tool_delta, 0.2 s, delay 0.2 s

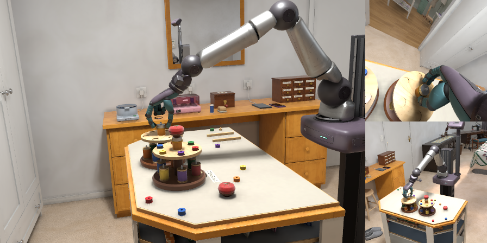R -92 275 1154, -4 100 1, -98 -4 18, 38, tips 15 20 124, 24 73 125, 6 73 125, -10 41 65, -22 39 60. Base. Camera 432, -1 23 97, 100 5 0

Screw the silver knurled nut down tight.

R498501498500503425494t500503500i500499500m500499500r500500501l501500500 B500500500
